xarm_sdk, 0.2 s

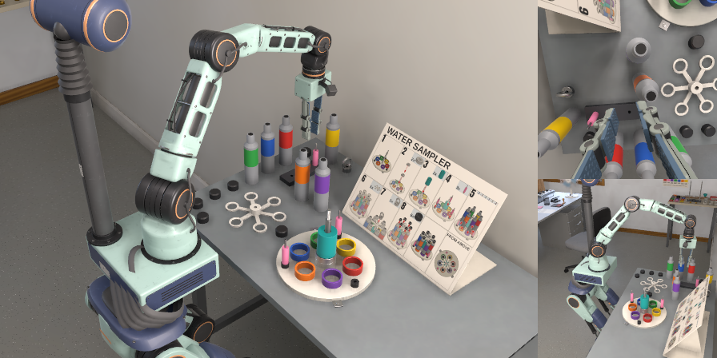R 583 97 227, -1 0 -100, -98 -18 1, 30. Base. Camera -561 -1100 1264, 51 62 -59, 77 -64 0
arm.set_servo_cartesian([583.1, 96.7, 227.0, 179.5, 0.0, -79.8])
arm.set_gripper_position(185)
base.move(0.0, 0.0, 0.0)

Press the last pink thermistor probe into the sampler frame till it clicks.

arm.set_servo_cartesian([625.8, 127.8, 217.9, 180.1, 0.1, -76.6])
base.move(0.0, -0.1, 0.0)
